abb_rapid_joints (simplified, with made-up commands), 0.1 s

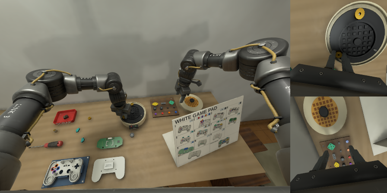R joints 98 19 -123 73 -62 14 49, 636 -258 134, 0 0 -100, -99 -11 0, 64. L joints 81 18 -103 91 -73 -9 150, 529 118 76, 0 0 -100, -22 -98 0, 20. Torso joints 807. Base. Camera 155 -28 704, 65 0 -76, -1 -100 -2
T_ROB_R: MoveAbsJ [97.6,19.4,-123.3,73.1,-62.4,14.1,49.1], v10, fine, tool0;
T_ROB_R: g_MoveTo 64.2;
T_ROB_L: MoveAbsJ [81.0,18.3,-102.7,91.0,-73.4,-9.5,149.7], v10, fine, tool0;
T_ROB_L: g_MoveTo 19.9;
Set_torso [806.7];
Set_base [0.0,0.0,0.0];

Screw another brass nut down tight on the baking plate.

T_ROB_L: MoveAbsJ [81.0,18.3,-102.6,91.0,-73.4,-9.5,149.4], v10, fine, tool0;
T_ROB_L: g_MoveTo 0.0;
Set_base [-0.2,-0.1,0.0];
